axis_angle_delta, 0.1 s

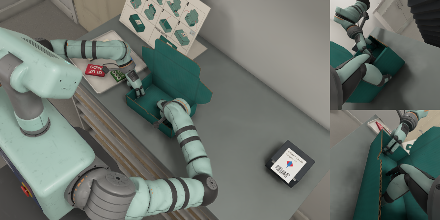R 463 -11 14, 0 0 -100, 39 92 0, 59, tips 13 -10 103, 13 87 105, 5 37 62. L 453 136 21, 0 -5 -100, -1 100 -5, 3, tips 14 -34 103, 18 -49 105, 3 -48 102. Base. Camera -15 -462 1110, 39 36 -85, 72 -69 4

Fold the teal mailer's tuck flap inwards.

right position: 0.2 0.0 -0.9; rotation: 0.47 -0.31 0.83 1.2; gripper: 6.0; thumb: 0.0 0.0 0.0; index: 0.0 0.2 -0.1; middle: 0.0 0.0 0.0
left position: 0.0 0.0 -0.1; rotation: -0.69 -0.72 -0.03 0.2; gripper: 0.0; thumb: 0.2 -2.7 -1.5; index: -0.2 2.3 -1.2; middle: 0.2 1.6 -1.1
base: 0.0 0.0 0.0
